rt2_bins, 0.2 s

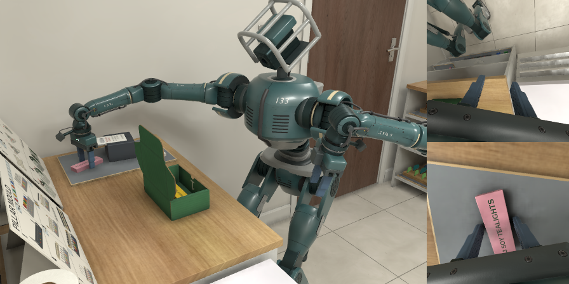R 504 -572 25, -1 0 -100, 0 -100 0, 55. L 340 314 162, 0 -25 -97, 71 68 -18, 48. Base. Camera 1265 732 709, -70 -60 -39, -65 76 -1

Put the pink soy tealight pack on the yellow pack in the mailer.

0 128 128 128 128 128 128 131 128 128 128 128 128 128 145 128 128 128
